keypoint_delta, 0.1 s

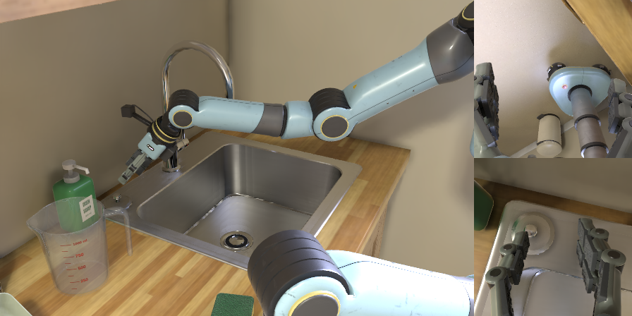R -260 530 973, -63 76 16, 24 0 97, 52. L 47 492 294, 0 100 0, -27 0 96, 104. Camera 772, 0 45 89, 100 1 0

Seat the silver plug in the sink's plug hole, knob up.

R490509487496495493490496495 L500500500
